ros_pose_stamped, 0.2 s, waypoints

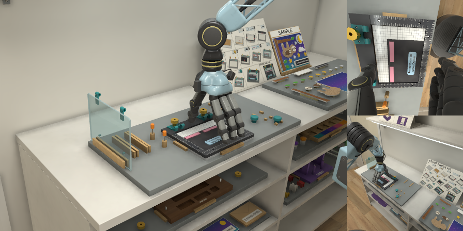R 603 281 929, -8 -3 -100, -95 -29 8, 152, tips 0 -89 177, 30 93 177, 0 89 178, -30 90 180. Base. Camera -283 802 1439, 83 -37 -43, -39 -92 3
pose: {position: {x: 0.6029, y: 0.2810, z: 0.9291}, orientation: {x: 0.802, y: -0.596, z: -0.024, w: 0.033}}
gripper: {position: 0.1523}
thumb: {thumb_x: 0.0000, thumb_y: -0.0887, thumb_z: 0.1773}
index: {index_x: 0.0303, index_y: 0.0930, index_z: 0.1772}
middle: {middle_x: 0.0000, middle_y: 0.0893, middle_z: 0.1781}
ring: {ring_x: -0.0303, ring_y: 0.0895, ring_z: 0.1804}
base: {forward: 0.0000, left: 0.0000, turn_left: 0.000}

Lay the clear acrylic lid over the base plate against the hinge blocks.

pose: {position: {x: 0.6027, y: 0.2809, z: 0.9290}, orientation: {x: 0.802, y: -0.596, z: -0.024, w: 0.033}}
gripper: {position: 0.1521}
thumb: {thumb_x: 0.0000, thumb_y: -0.0932, thumb_z: 0.1758}
index: {index_x: 0.0303, index_y: 0.0909, index_z: 0.1782}
middle: {middle_x: 0.0000, middle_y: 0.0908, middle_z: 0.1776}
ring: {ring_x: -0.0303, ring_y: 0.0948, ring_z: 0.1765}
base: {forward: 0.0001, left: 0.0000, turn_left: 0.000}
